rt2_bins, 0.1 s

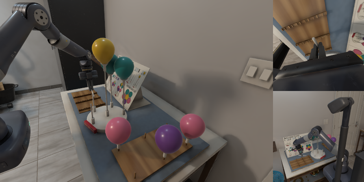R 510 294 937, 2 -25 -97, 100 -1 2, 6. Base. Camera 321 -548 1340, 50 74 -45, 84 -54 5

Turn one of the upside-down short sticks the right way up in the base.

0 127 117 135 153 123 125 254 128 128 128
